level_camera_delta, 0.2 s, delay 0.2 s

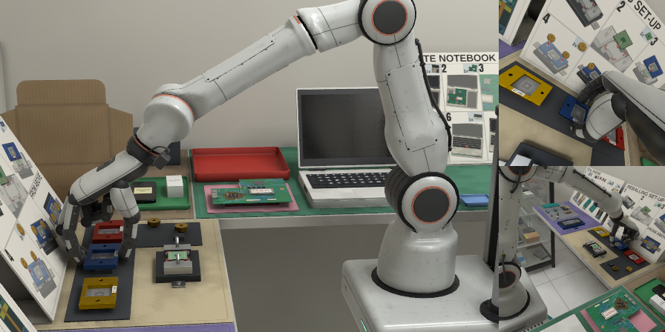R -268 621 1408, 0 100 0, -100 0 -6, 53, tips 21 29 176, 34 103 178, 9 103 178, -14 57 86, -30 57 77. Base. Camera 648, 0 31 95, 100 -1 0

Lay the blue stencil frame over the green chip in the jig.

R529448496500499500486t502519497i499490498m500490498r500501495l500502496 B500500500
